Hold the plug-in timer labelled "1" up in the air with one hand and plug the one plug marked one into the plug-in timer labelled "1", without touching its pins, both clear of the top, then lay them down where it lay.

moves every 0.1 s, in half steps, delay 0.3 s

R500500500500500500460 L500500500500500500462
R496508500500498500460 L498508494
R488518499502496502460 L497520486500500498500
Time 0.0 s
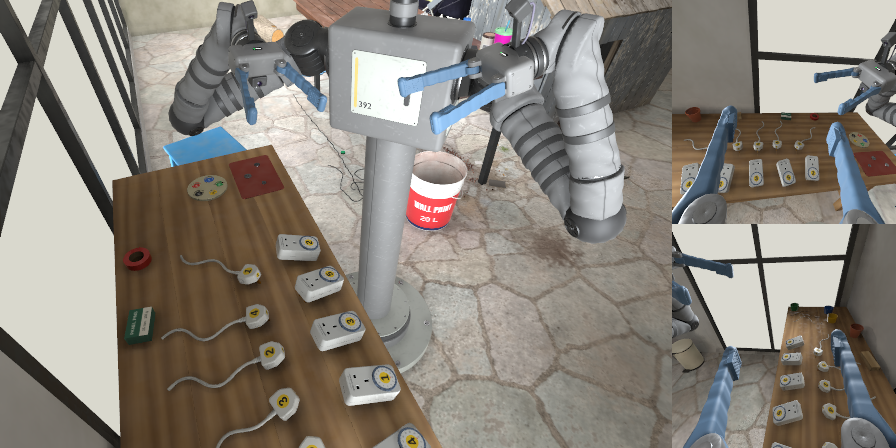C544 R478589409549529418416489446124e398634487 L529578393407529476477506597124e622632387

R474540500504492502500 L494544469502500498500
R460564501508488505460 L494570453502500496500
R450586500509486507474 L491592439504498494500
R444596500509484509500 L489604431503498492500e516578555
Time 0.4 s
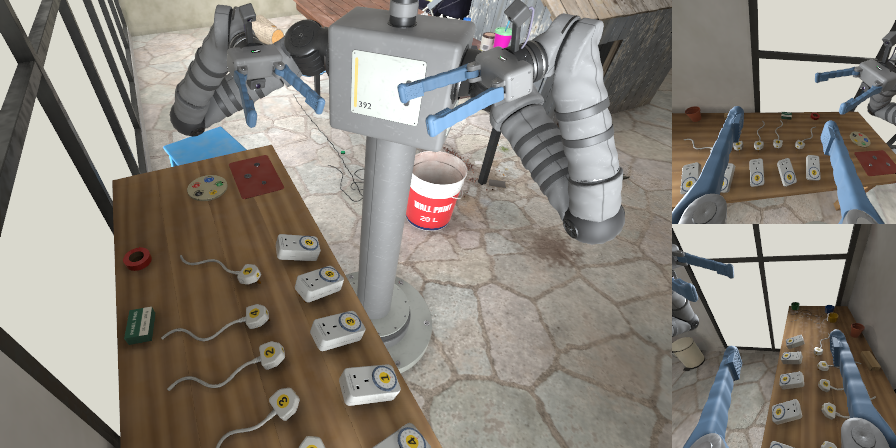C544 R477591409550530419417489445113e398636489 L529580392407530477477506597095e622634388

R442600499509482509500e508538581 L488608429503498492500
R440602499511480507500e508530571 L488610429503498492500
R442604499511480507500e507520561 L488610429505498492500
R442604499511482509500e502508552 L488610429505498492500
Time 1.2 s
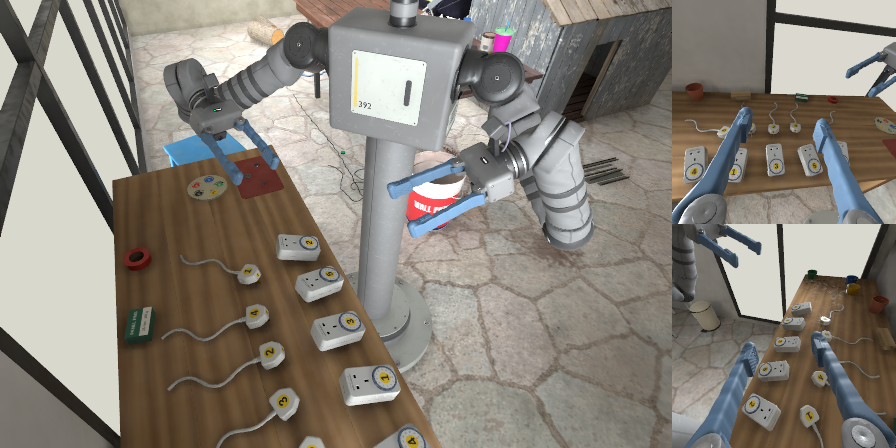C544 R457624409563543435432490428074e400648514 L525615368410537478477503597086e627657405

R448606500511480511500e496492502 L485610433503496492500
R450608498513480509500e495492492 L485612433503498492500
R452608496513480509500e495494484 L483612434503498492500
R454608496513480509500e498496476 L483614434505498492500
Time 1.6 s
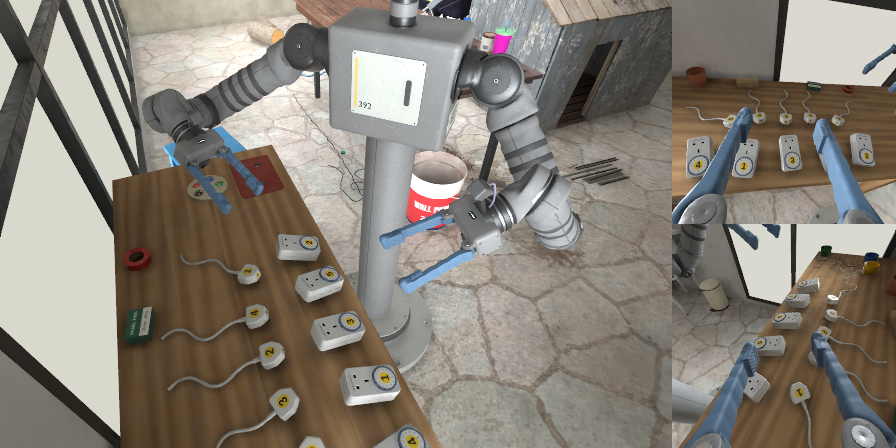C544 R448643409567550446441491420074e400647519 L522635356412541478476502597086e626664411

R460610497511480511500 L481614438505498492500
R464612495511480511500 L479614440503498492500
R476608494511480511500 L478608448503498492500
R489600493511482509500 L477600456502498494500
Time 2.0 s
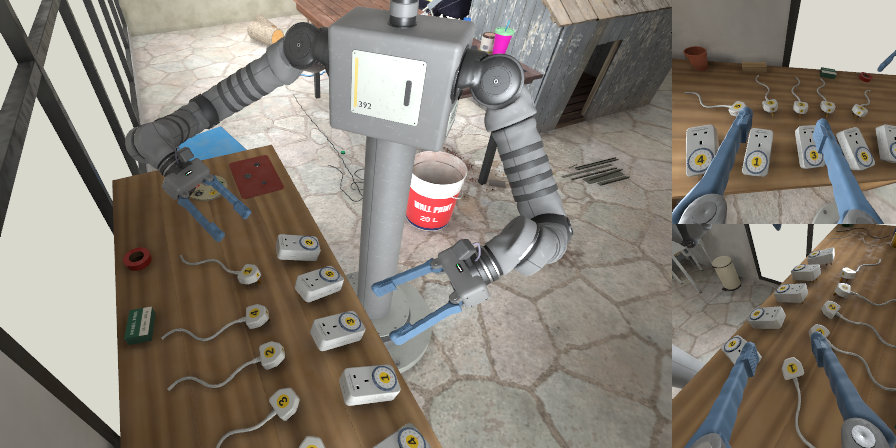C544 R439662408571557458452495412074e399647516 L519655344414546478476501597086e622667413

R499580492509486509500 L480580468502498494500e468514501
R506554494506492506500 L483556481
R506530494504496504500 L491532491
L496514498500498498500
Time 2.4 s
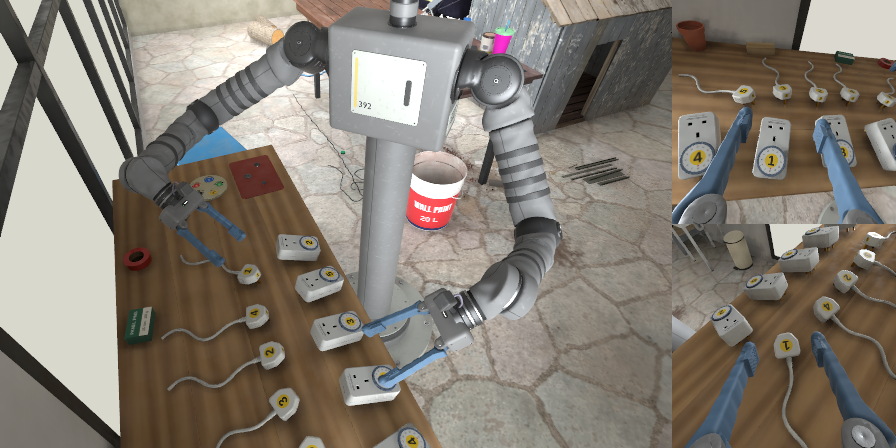C544 R435681407572563471464499407074e400647509 L515674335416549479476500597086e617669413

hold
hold
R502500500 L498502500
R506510498 L492518497
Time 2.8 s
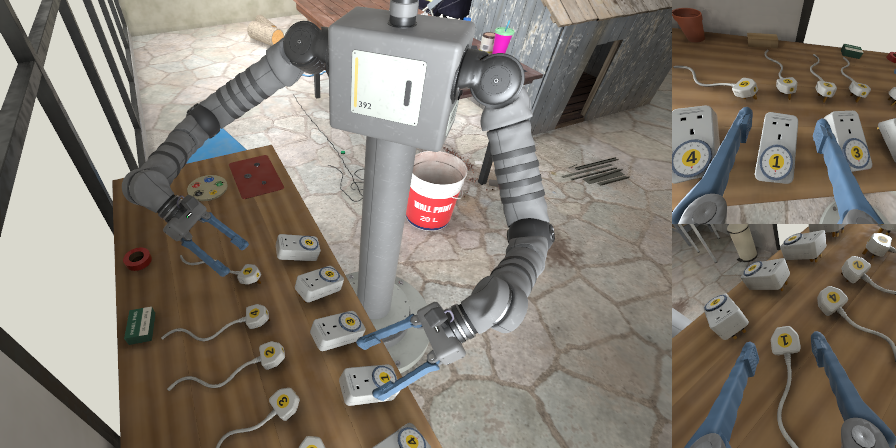C544 R436686406572565475467500406074e401648506 L514680333417551479475500597086e613671413

R514520495 L486536495
R523534492 L476558494
R529540490 L472572494
R529540490 L470572494
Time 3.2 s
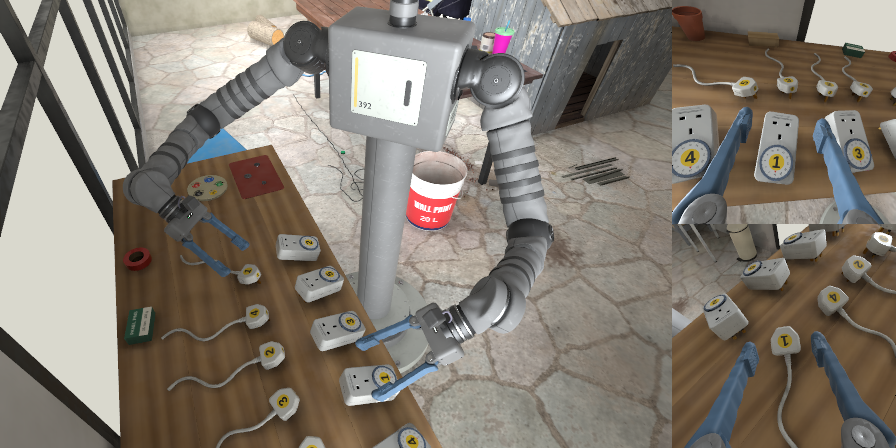C544 R437687406571565475467500406074e401648506 L513681333417551479475500597086e613671413

R523534490 L476560494
R517524493 L482540495e475512510
R510516497 L490526497
R506508498 L496514500
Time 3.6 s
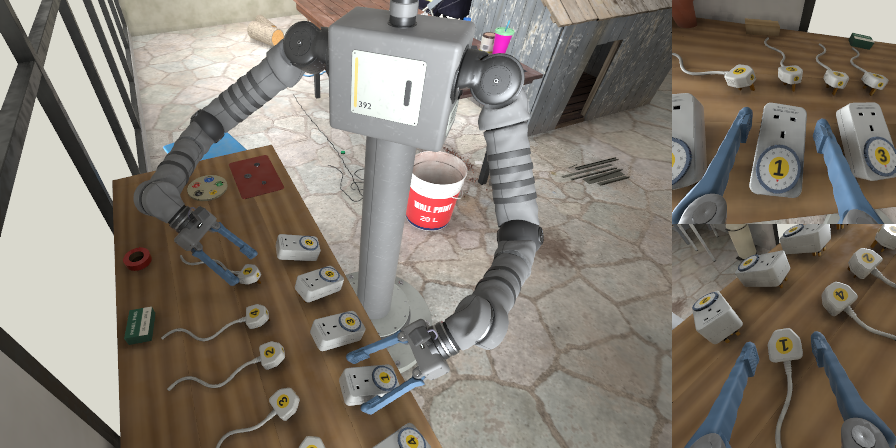C544 R442694405571565475467500406074e403652504 L508693332417551479475500597086e608674415

hold
hold
hold
R500500500500500500460 L498500500500500500460
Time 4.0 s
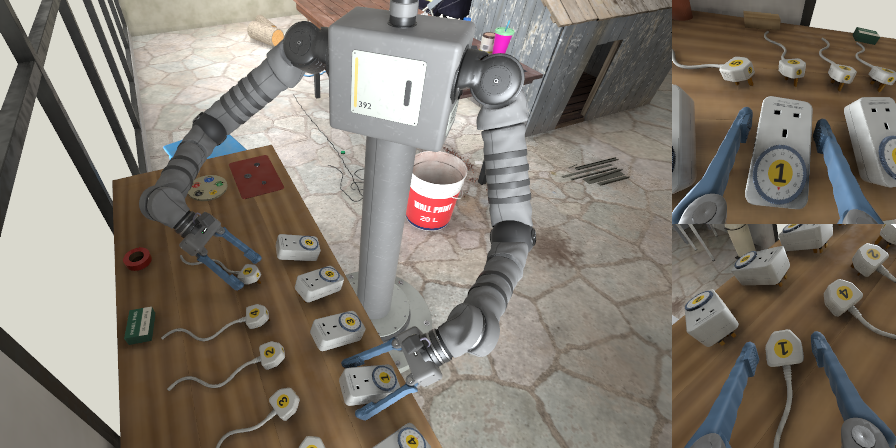C544 R444696404571565475466500406074e405654504 L506698332417551479475500597086e605675416

R500500500500500500460 L500500500500500500460
R500500500500500500460 L500500500500500500460
L500500500500500500460
R500500500500500500460 L500500500500500500460
R500500500500500500460 L500500500500500500490
R500498500500500500490 L500498500500500500490
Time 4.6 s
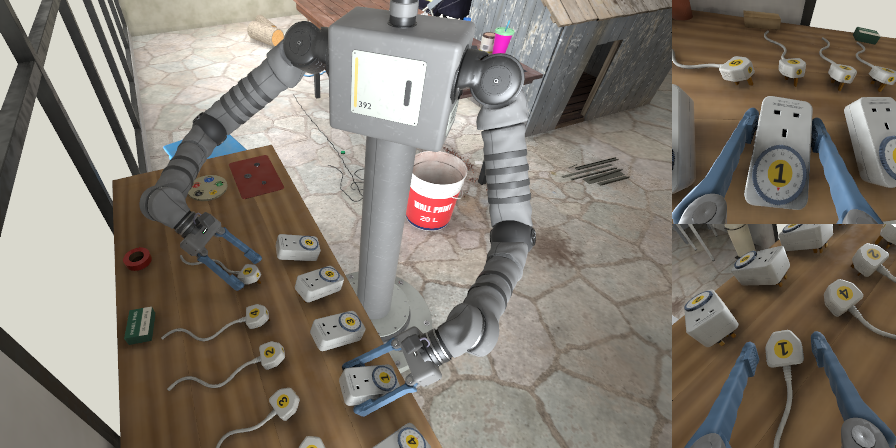C544 R444696404571565475466500406073e405654504 L506698332417551478475500597059e605675416

R500484500500500500490 L500490500500500500490
R500466500500498502490e496494500 L498476500498500500500
R500432498498498502500 L496454502496502498500
R504404496498498502500 L493436508496504496500
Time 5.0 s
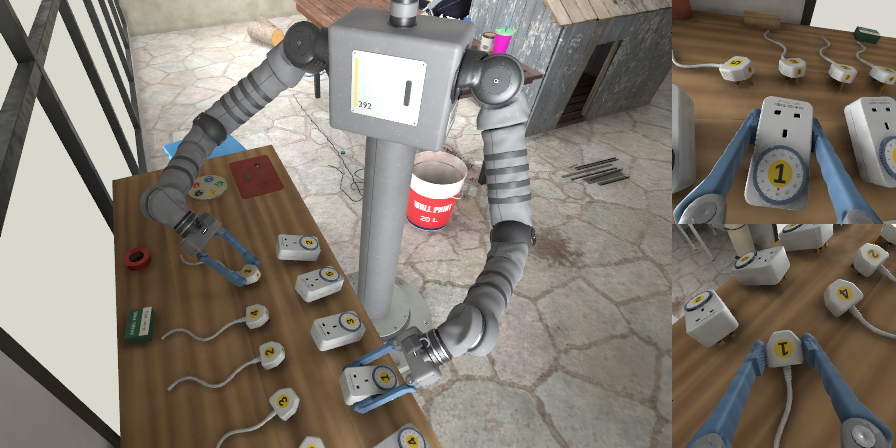C544 R444696404571565475466500406048e405654504 L506698332417551478475500597058e605675416

R507380492498496502500 L489422513495506492500
R513372487496496504500 L482420523493508489500
R518370481496494506500 L476422528491510487500e501472466
R526374474494494506500 L469428538489512485500
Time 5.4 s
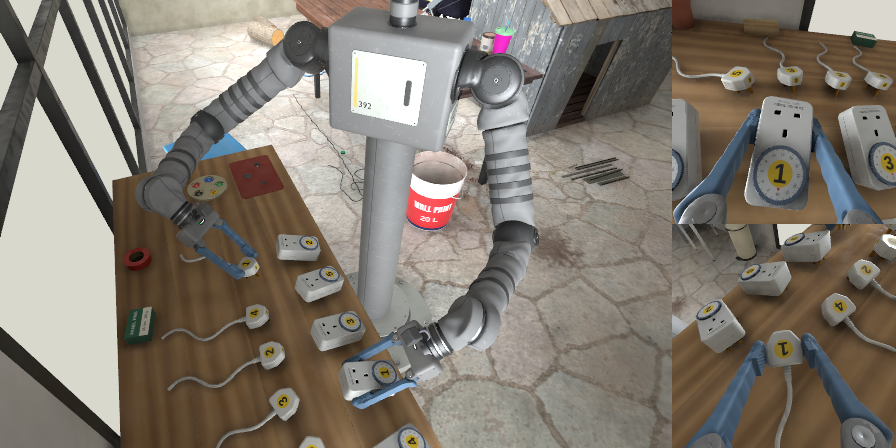C544 R444687403571566475467499406048e403651503 L506691332417552478476502597058e606674414

R535380465493492508500 L462436545489514483500
R546388455491490509500e504462422 L456444549487514483500
R557400442489490511500 L454452555487514483500
R568416431487488513500 L449460558485514481500
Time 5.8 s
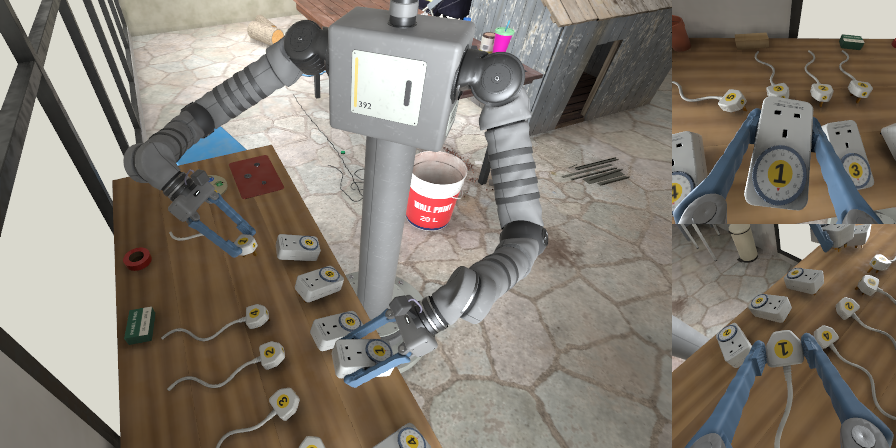C544 R447664401569568475470495405048e399643497 L502678337420557480481508598058e607669408

R578434422487488513500 L447466562485516481500
R585452414485486515500 L445472562485516481500
R589470411485486517500 L449478558487514483500e473456460
R589486409483486517500 L456484553489512485500e481452458
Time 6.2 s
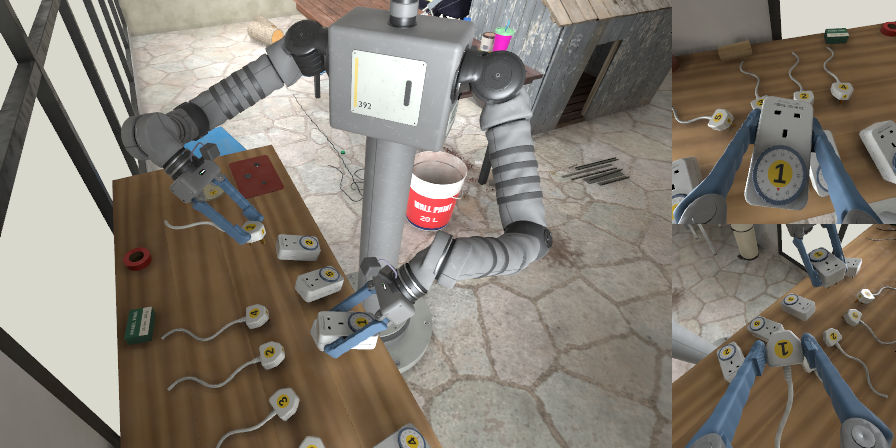C544 R456646391566571475477488403048e401636482 L494669346425564481491518598058e604663401

R581508418485488515500 L469490540493510487500e489456465
R570526431487490513500 L480496526495508492500e492468475
R548534452489492509500 L489498513e497482488
R528530470494496506500
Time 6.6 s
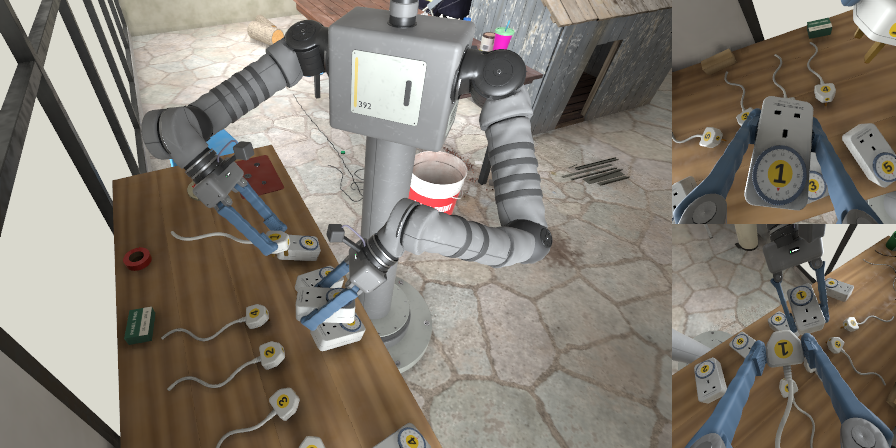C544 R472639376562575475487478403048e409629463 L484664356431570481501527596058e599656394

R511520487
hold
hold
hold
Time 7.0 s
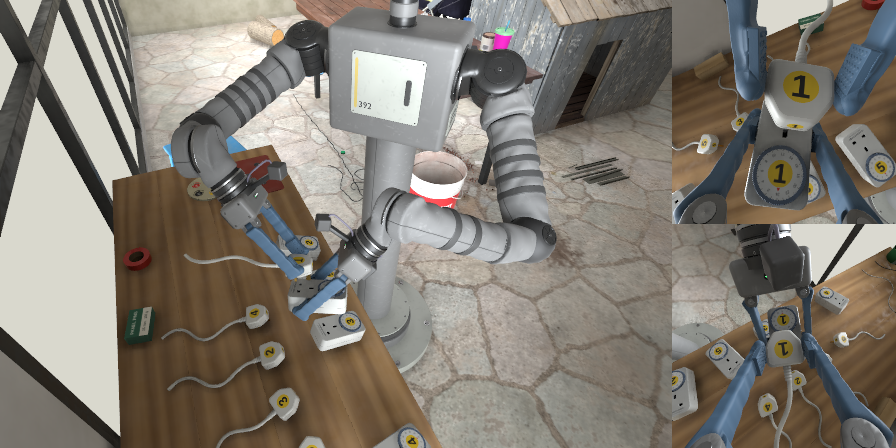C544 R482644366558577474494472404048e417628454 L482664360433572482506529596058e598652391

hold
R502504500500502502500
R502508498498502502500
R502510498
R500510496
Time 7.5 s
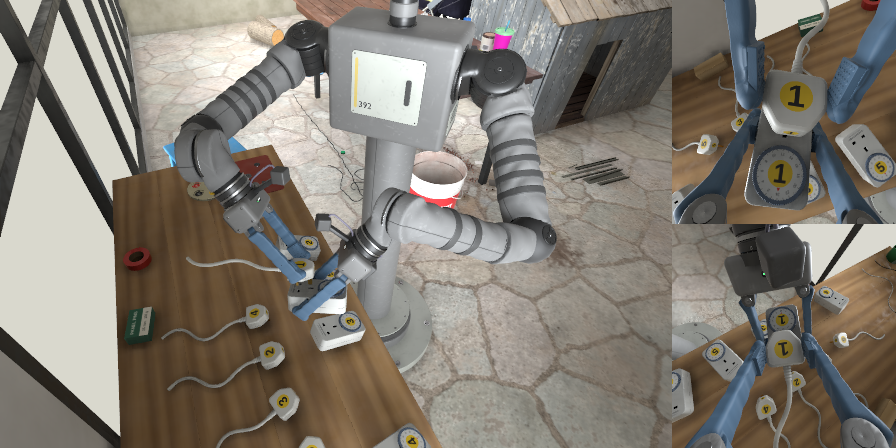C544 R482645365558577473494471404048e417629454 L482664360433572482506529596058e598652391

R500510496
R500514496
R500516496
R498516496
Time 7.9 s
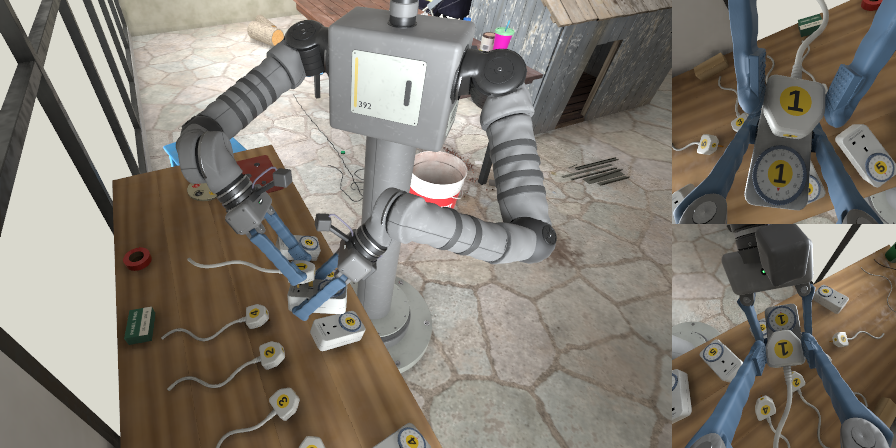C544 R482646365557577472494470405048e417630454 L482664360433572482506529596058e598652391

R500512496
hold
hold
hold
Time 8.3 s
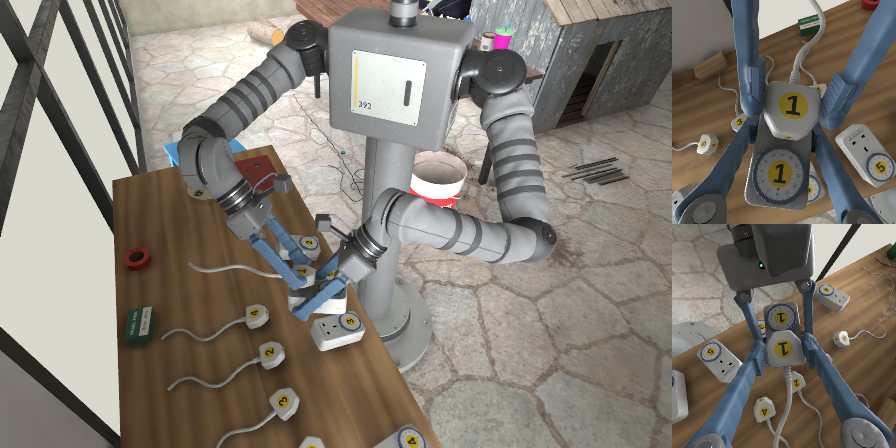C544 R482649364557577472494470405048e418631454 L482664360433572482506529596058e598652391

R500510496e506510498
R500520494 L500496502
R500526494 L500490502
R500528494 L498482504
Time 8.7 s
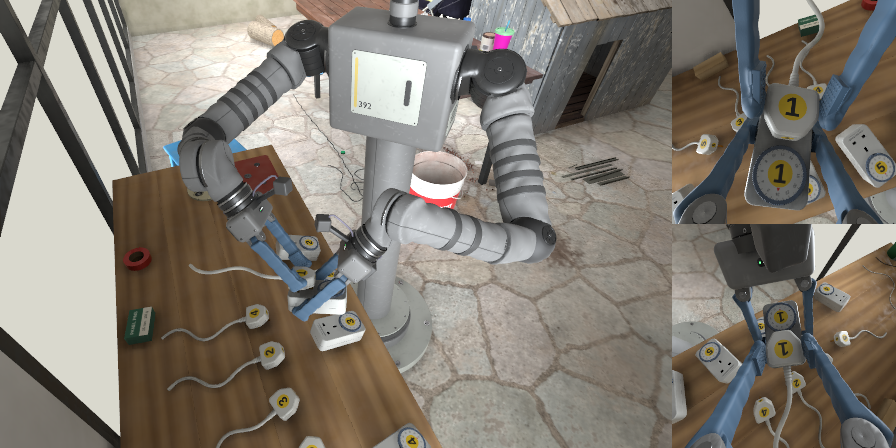C544 R482649364557577472494470405048e418631454 L481664360433572482506529596058e598652391

R502528496 L498476506
R502528496 L496472506
R502530496 L495468508
R502532496 L495466508
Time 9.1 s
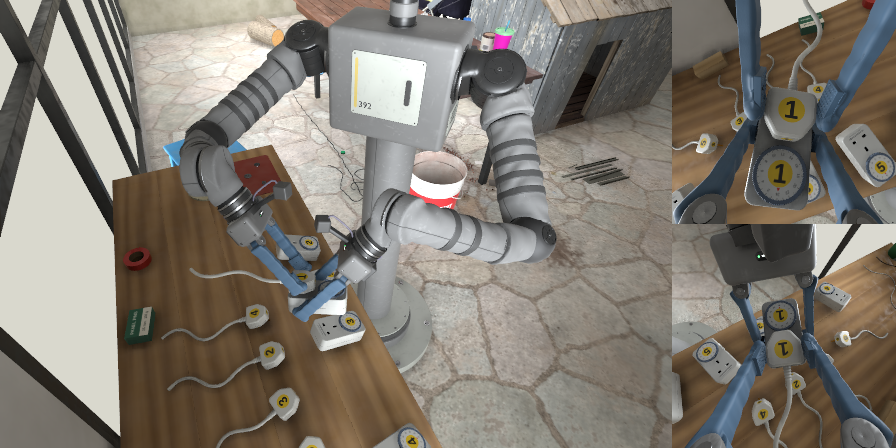C544 R482652363558577472494470405048e419633455 L482665360434573482505529596059e598652391

L496470506
R504528496 L496470506500502506500
R502520496 L496478504
R502512498 L498486504
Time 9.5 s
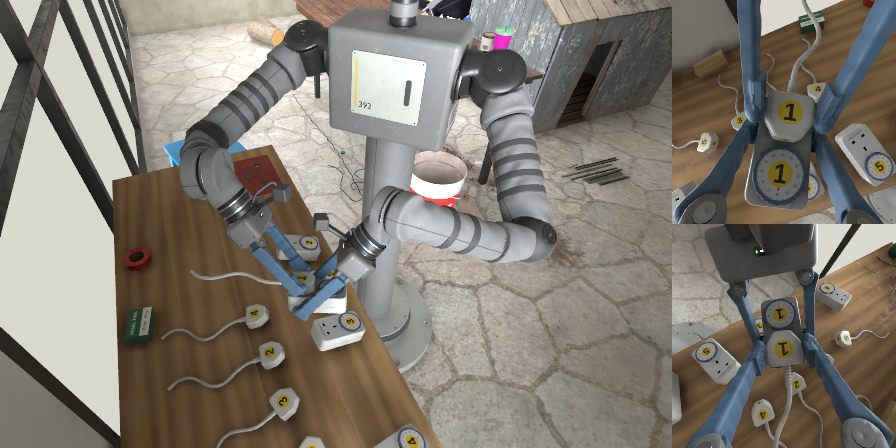C544 R482652363558577472494470405048e419634455 L482664360435574482505529596059e598651390

R502502500 L500492502500502504500
R502492502 L500498502500500502500
R500492502 L500500500
hold
hold
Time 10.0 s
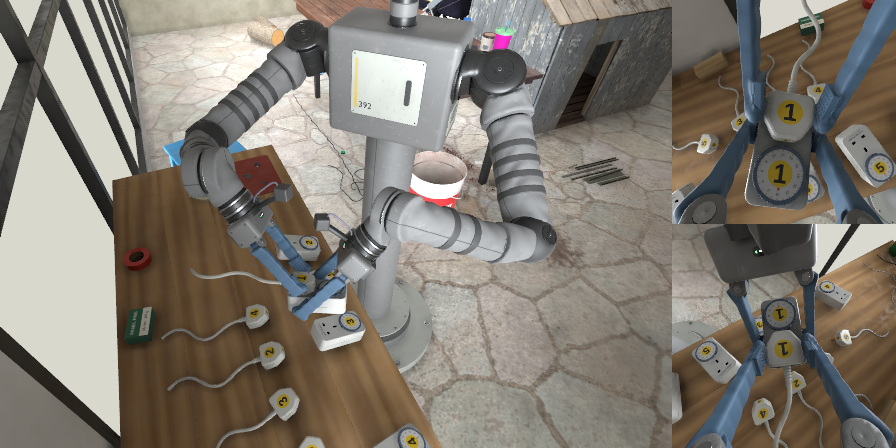C544 R482652363557577472494470405048e418633454 L481664360434573482505529596059e598651391

R500496500500500498524
hold
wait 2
R500500502
hold
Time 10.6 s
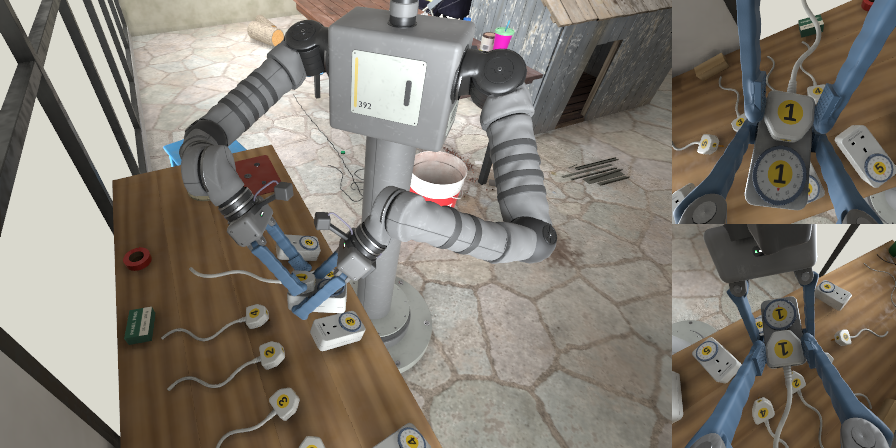C544 R482652363557578472494470405048e418632454 L481663360434572482505529596058e598651391

R500498502
R492490505
R481476513
R460458529
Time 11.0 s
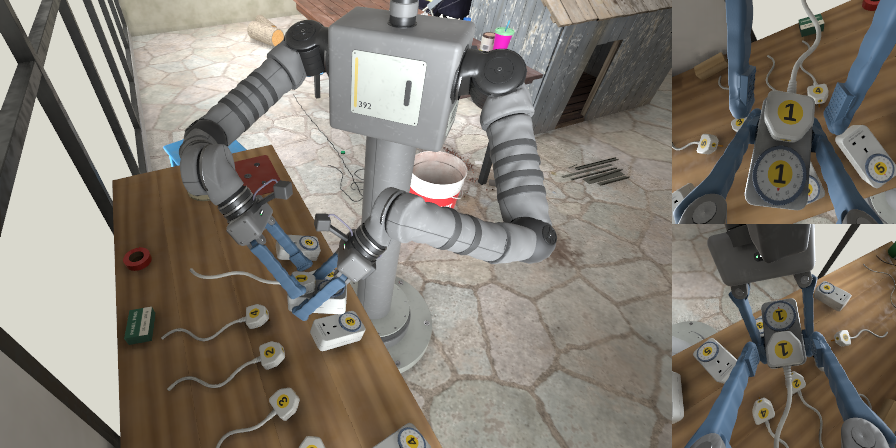C544 R482651364557577472494470405072e418632454 L481664360433572482505529596058e598651391

R442444546e459478535 L502500498
R429442565 L511502491502498502500
R425446580 L520506477505494508500
R425458590 L540512455513488515500
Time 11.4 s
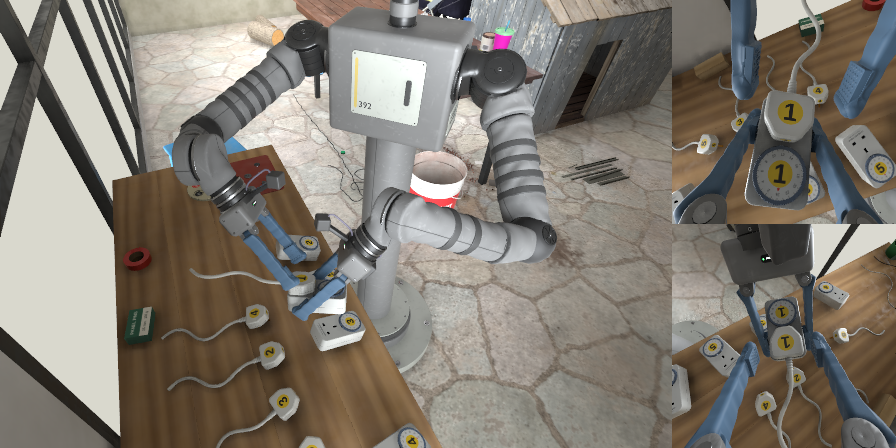C544 R476645368557577472493470405072e414629458 L481664360433572482505529596058e598651391

R426466594 L555522436518482522500
R433478591 L568534421522478528500e554548548
R441484584 L573546417522476530500e548552556
R457490563 L573560419520478528500e540552557
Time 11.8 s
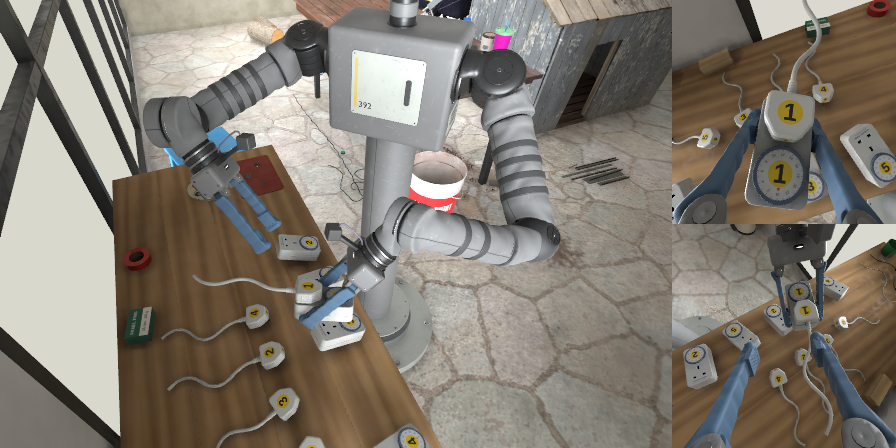C544 R465637381557577471493470405072e406627467 L486665355430569482499524597058e602653393

R472496544 L566572425518480525500
R486498521 L553580438515482519500
L540584453511486515500
L526580470507490511500
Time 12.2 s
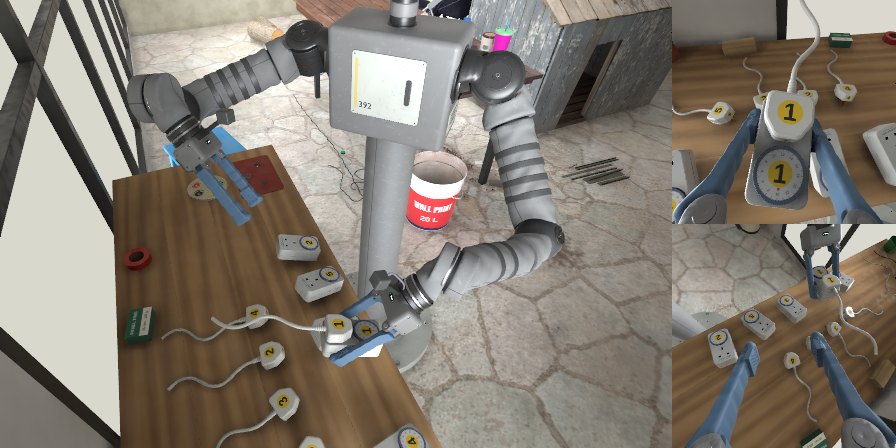C544 R455634394557577471493470405072e397626482 L498674341421559481484510598058e610662401

L518574479506494506500
L511560489
L504548494
L502534498500498500500
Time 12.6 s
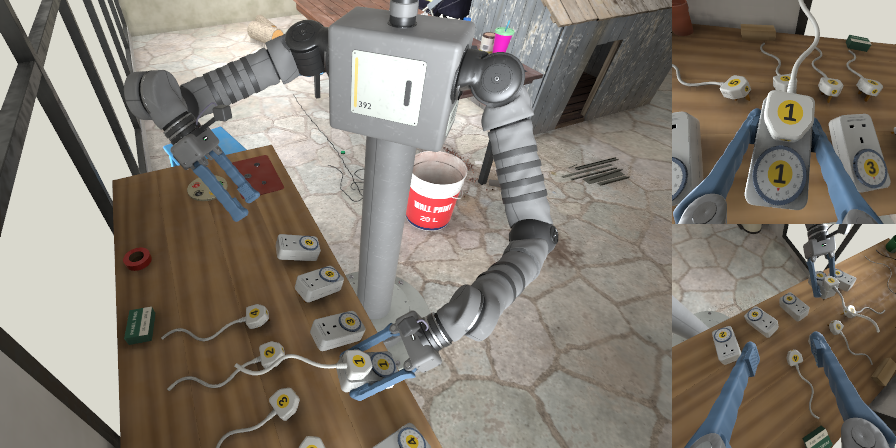C544 R454634396557577472493470405072e396625484 L505689333418553479476501597058e612668409

L500522500
L502512500
hold
hold
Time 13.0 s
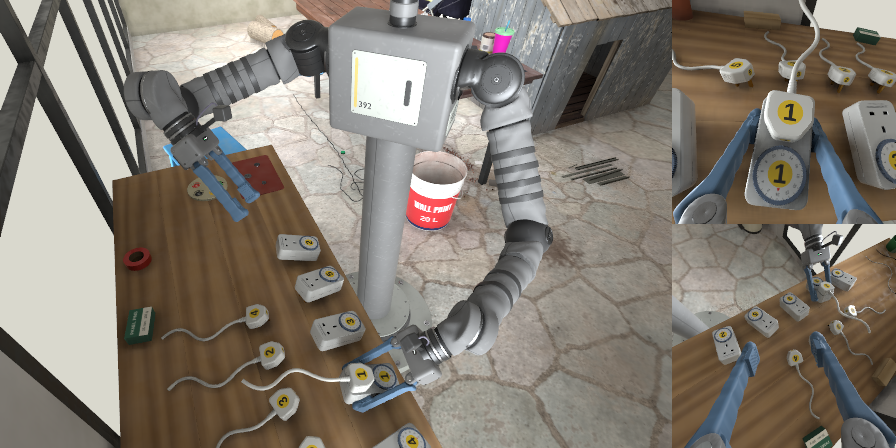C544 R454634396557577472494470405072e396625484 L506697331417552478474499597058e611670411

L500500500
hold
L500502500500500500527
hold
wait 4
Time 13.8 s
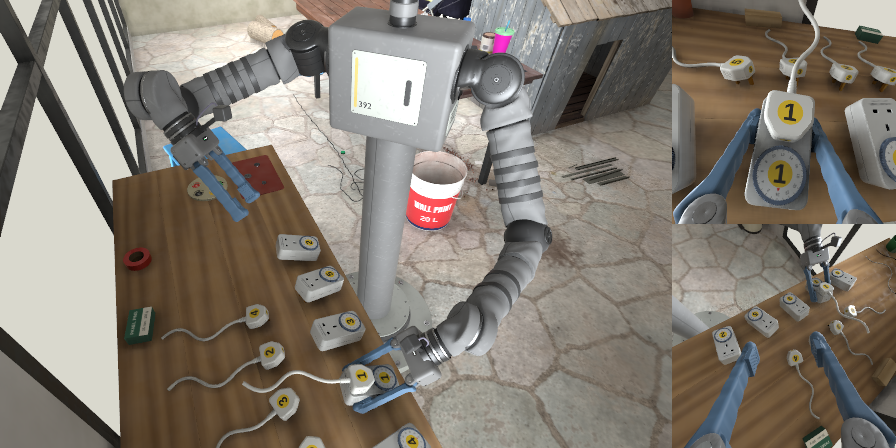C544 R454634396557577472494470405072e396625484 L506698331418552478474500597058e611671412

hold
hold
L500496500
L506486502e502502502
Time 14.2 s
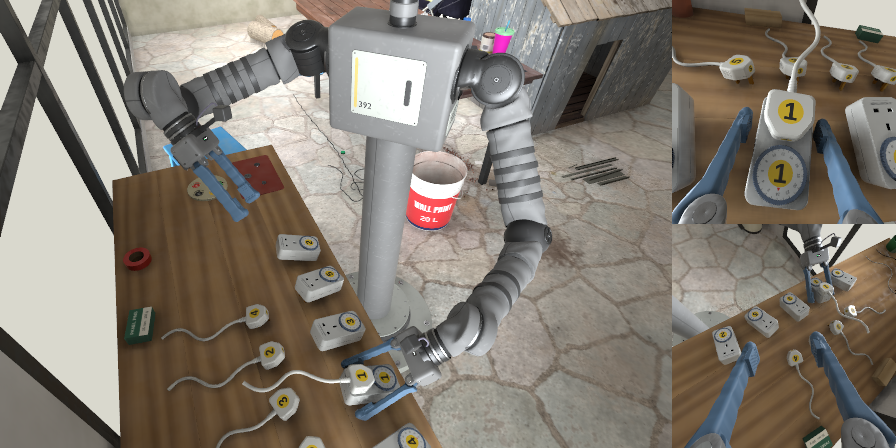C544 R454634396557577472494470405072e396625484 L506698331418552478474500597086e611671412

L514470503
L529444508
L543418509
L553400512
L557392515
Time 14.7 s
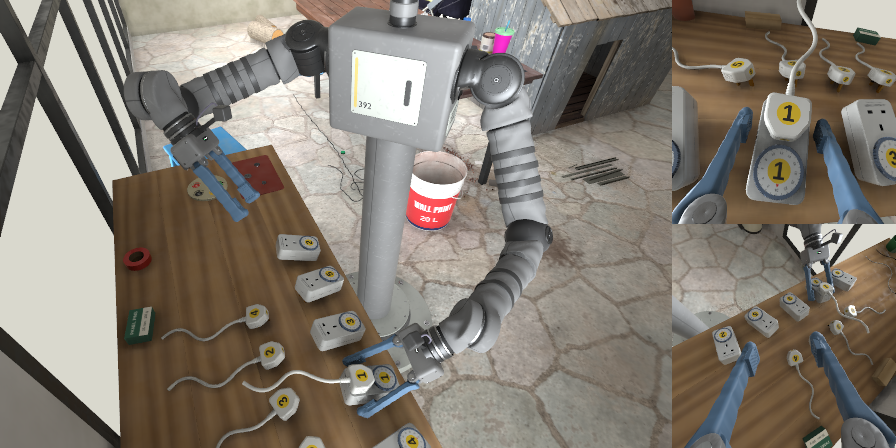C544 R454634396557577472494470405072e396625484 L508695332418552478474500597086e612671412

L559390517e559462491
L559390517
L555400516
L549412514
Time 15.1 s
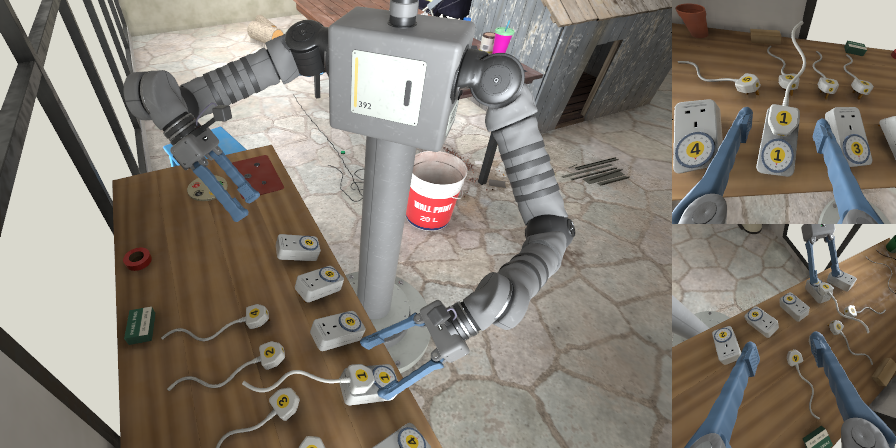C544 R454634396557577472493470405072e396625484 L517678334418552477473500596086e622666411

L537434509
L524456506
L512478503
hold
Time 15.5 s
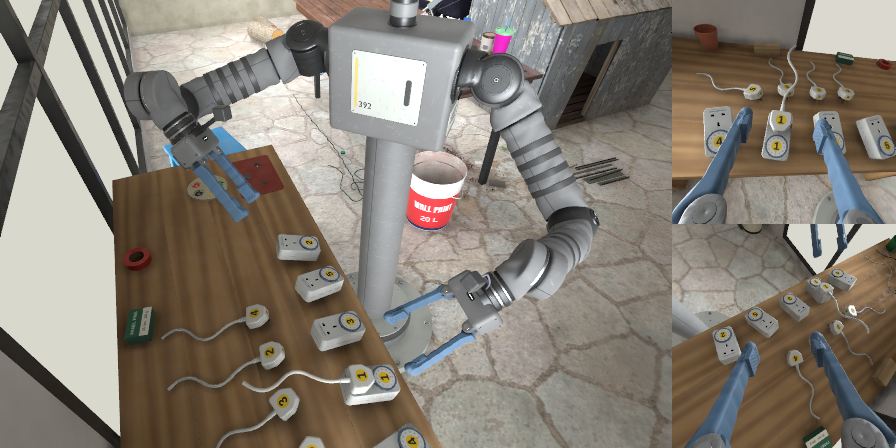C544 R454634396557577472493470405072e396625484 L527660337418552477474500596086e631658409

hold
hold
hold
hold
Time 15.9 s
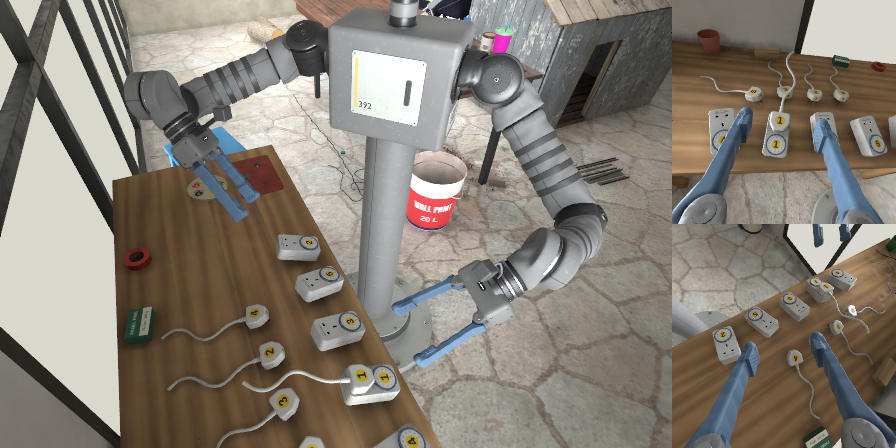C544 R454634396557577472493470405072e396625484 L529656338418552478474500597086e634655409

hold
hold
hold
hold
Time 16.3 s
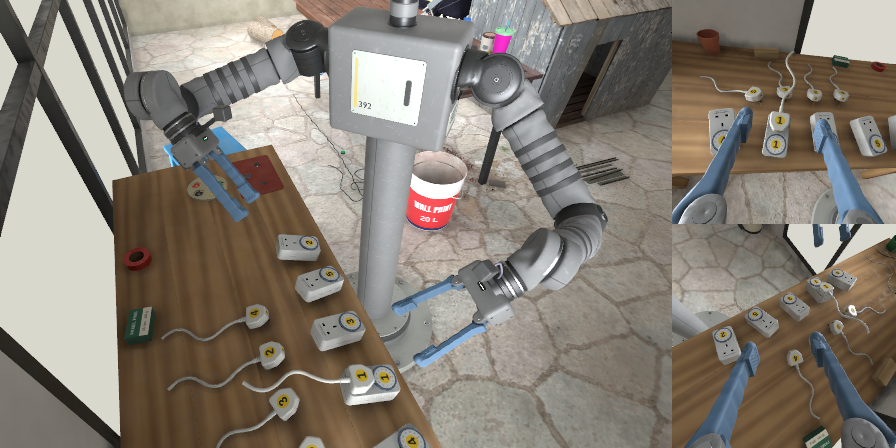C544 R454634396557577472494470405072e396625484 L529656338418552478474500597086e634655409

hold
hold
hold
hold
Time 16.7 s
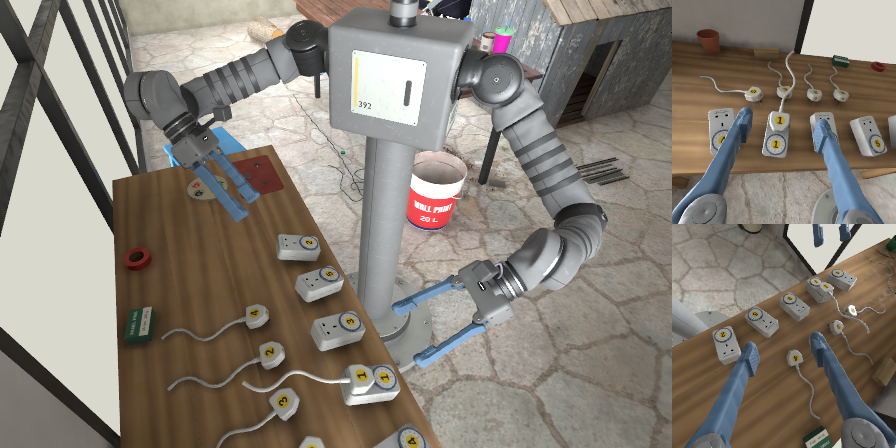C544 R454634396557577472494470405072e396625484 L529656338418552478474500597086e634655409

done
